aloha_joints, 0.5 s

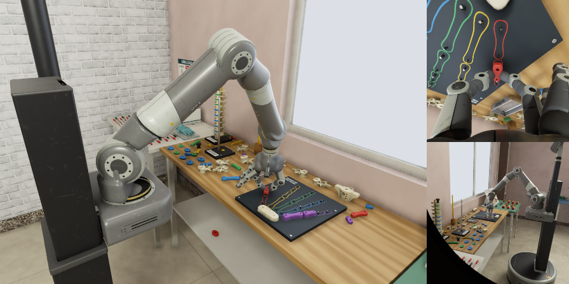R joints 29 43 32 106 -34 35 -120, 629 -1 46, 14 13 -98, -59 81 2, 9, tips 0 -19 176, 30 115 165, 0 13 178, -30 115 165. Torso joints 709. Base. Camera -127 -684 644, 53 76 -37, 82 -58 0
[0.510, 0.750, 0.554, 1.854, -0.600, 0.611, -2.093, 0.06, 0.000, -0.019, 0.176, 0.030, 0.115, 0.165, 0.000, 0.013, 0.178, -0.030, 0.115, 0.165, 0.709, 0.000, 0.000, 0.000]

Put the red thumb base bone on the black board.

[0.501, 0.763, 0.545, 1.852, -0.604, 0.597, -2.084, 0.00, 0.000, -0.017, 0.175, 0.030, 0.115, 0.165, 0.000, 0.010, 0.178, -0.030, 0.115, 0.165, 0.709, 0.000, 0.000, 0.000]
